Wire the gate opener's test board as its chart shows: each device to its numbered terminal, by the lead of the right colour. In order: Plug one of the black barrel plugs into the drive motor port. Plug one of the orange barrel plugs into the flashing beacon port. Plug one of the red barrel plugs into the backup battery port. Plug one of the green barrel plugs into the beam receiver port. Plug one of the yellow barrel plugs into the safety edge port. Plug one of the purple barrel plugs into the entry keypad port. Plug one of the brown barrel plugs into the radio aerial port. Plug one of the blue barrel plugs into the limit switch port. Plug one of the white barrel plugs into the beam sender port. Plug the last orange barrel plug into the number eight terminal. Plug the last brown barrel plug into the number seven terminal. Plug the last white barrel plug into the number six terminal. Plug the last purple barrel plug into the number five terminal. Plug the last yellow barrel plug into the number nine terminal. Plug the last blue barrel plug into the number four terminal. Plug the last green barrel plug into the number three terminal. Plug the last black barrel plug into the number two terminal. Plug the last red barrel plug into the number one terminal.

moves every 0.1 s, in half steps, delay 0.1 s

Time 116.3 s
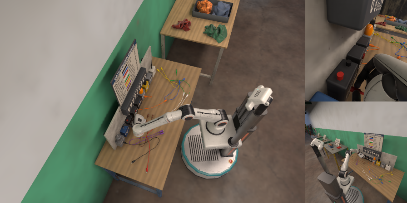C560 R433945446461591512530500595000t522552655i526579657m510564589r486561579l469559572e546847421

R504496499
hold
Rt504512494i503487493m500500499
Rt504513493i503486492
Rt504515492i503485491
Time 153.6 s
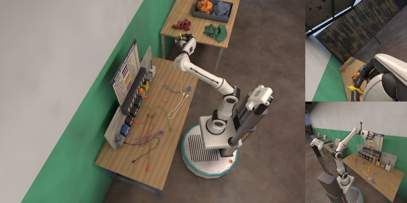C560 R535767531457525587590501544000t525551655i526579657m510564589r485561579l469560572e617809434

R514526521497506493500
R523550539498508491500
R532568555500512492500
R541566582505514503500
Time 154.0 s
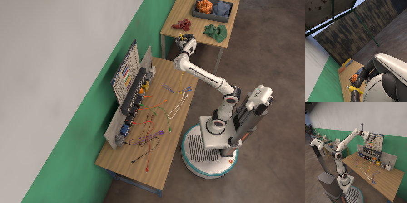C560 R538773536462528588591497541000t525551655i526579657m510564589r485561579l469560572e619809433

R546554605509516516500t501507497i502492496
R549534620508518520500t501508496i502491495
R548518626508522520500t501509496i502490495
R545516621504524511500t501510495i502489494
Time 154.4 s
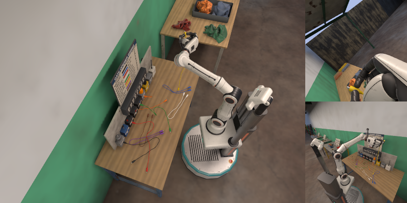C560 R548785558470520593595503530000t525551655i526579657m510564589r485561579l469560572e617809434

R539530612500524500500t501511495
R529550581495520493500
R516564544492512490500i502488493
R507552516494506491500
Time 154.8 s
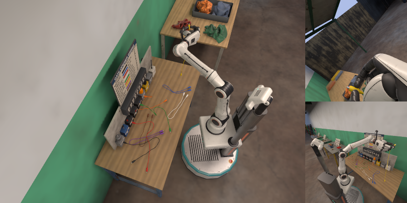C560 R557792582484520597599505515000t525551655i527579657m510564589r485561579l469560572e606811445

R503534505495502493500
R502516500
R502504498t501510495i501490494
R503500496498502500500t500506497i500493496
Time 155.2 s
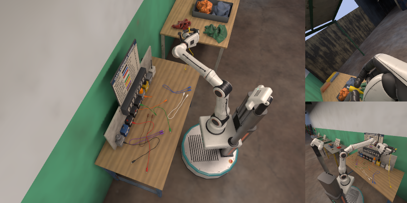C560 R558801585487524596599501513000t525551655i527579657m510564589r485561579l469560572e605811446

R500498498t500505498i500494497
Rt501505498i501494497
hold
hold
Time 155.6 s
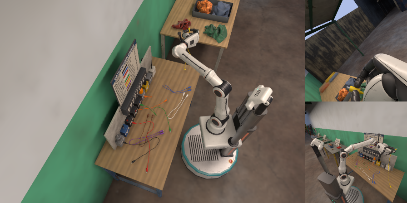C560 R558801585488525596599500512000t524551655i526579657m510564589r485561579l469560572e604811447

hold
R503498496
hold
R501496496
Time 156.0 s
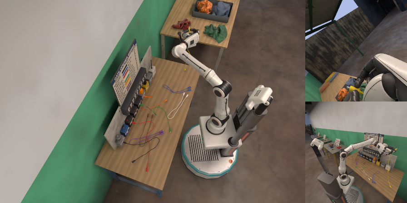C560 R558801585488525596599500512000t525551655i526579657m510564589r485561579l469560572e604811447

hold
hold
hold
R490498488500496500500
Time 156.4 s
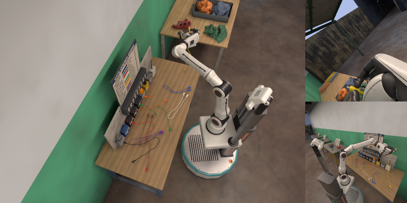C560 R558801584488525596599500512000t525551655i526579657m510564589r485561579l469560572e604811447

R475498474498492500500
R454500454498488498500
R433506438498480498500
R417510424499472496500
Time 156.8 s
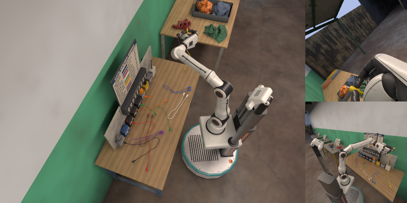C560 R552801579483526595598500517000t525551655i526579657m510564589r485561579l469560572e606810444

R412520421498464491500t501506497i502493496
R407540422496456487500t501507497i502492496
R413560427495450485500t501509496i502491495
R419576435493450482500t501510496i501490494
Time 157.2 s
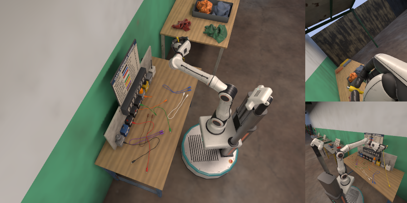C560 R531806562462529588591494542000t525551655i527579657m510564589r485561579l469560572e613809437

R426588440493450482500t501511495i501489493
R433600448491450484500i502488493
R444610456489454485500
R458616465486460487500
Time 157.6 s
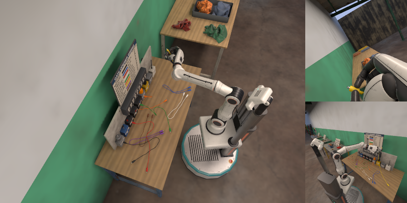C560 R513826548437538568569486571000t525551655i526579657m510564589r485561579l469560572e623809431

R467626473482464486500
R476628479482470486500
R477632481483476484500
R479632484483484482500
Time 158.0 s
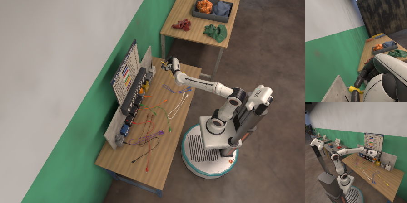C560 R503853541427551545547489588000t525551655i526579657m510564589r485561579l469560572e624810430

R479628484483488482500
R477630483484492478500
R477628483486494479500
R477628483488494479500
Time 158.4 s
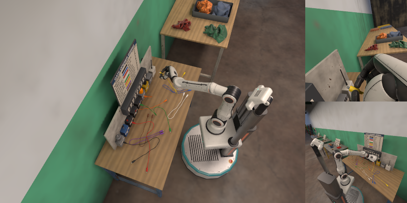C560 R498883536431565532537494593000t525551655i526579657m510564589r485561579l469560572e615809435

R478628485488494477500
R476630487488494477500
R471626490488496479500
R465620499489498482500
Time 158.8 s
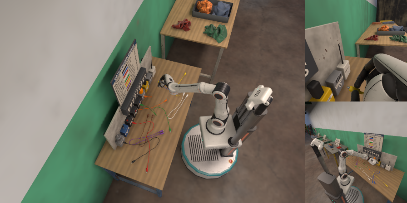C560 R493913533442578522532497595000t525551655i526579657m510564589r485561579l469560572e600812444

R458610508493498486500
R453588513496498491500
R454562515497498495500
R463538513
